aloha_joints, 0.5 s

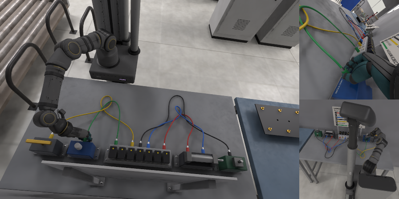R joints 30 62 40 55 3 68 -102, 600 -3 55, 12 0 -99, 2 100 0, 10, tips 13 28 104, 20 51 105, 5 51 106. Torso joints 538. Base. Camera 805 241 825, -52 6 -85, -6 99 11
[0.531, 1.087, 0.694, 0.963, 0.059, 1.191, -1.776, 0.13, 0.013, 0.028, 0.104, 0.020, 0.051, 0.105, 0.005, 0.051, 0.106, 0.538, 0.000, 0.000, 0.000]

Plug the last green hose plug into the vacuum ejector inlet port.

[0.532, 1.086, 0.694, 0.966, 0.058, 1.190, -1.775, 0.28, 0.013, 0.021, 0.104, 0.020, 0.058, 0.105, 0.005, 0.058, 0.105, 0.538, 0.000, 0.000, 0.000]
